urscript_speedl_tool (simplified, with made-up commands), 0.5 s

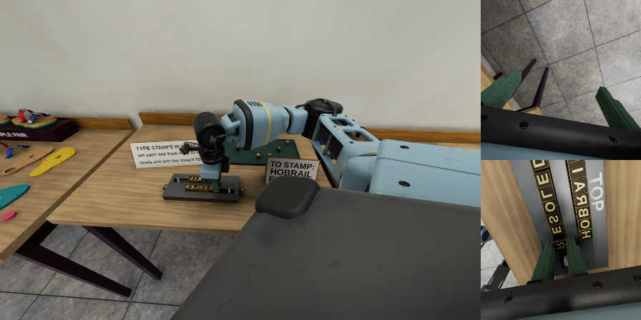R -78 411 340, -1 100 0, 6 0 100, 17. L -415 145 -123, 0 100 0, -61 0 -79, 110. Base. Head -52 41. Camera 458, 0 66 75, 100 0 0

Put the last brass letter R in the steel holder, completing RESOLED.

right: speedl(in_tool([0.009, -0.001, 0.019, 0.00, 0.00, 0.00]), a=5)
right: rq_move(255)
left: speedl(in_tool([0.000, 0.000, 0.000, 0.00, 0.00, 0.00]), a=5)
left: rq_move(0)
set_base([0.000, 0.000, 0.000])
set_head([0.00, 0.00])
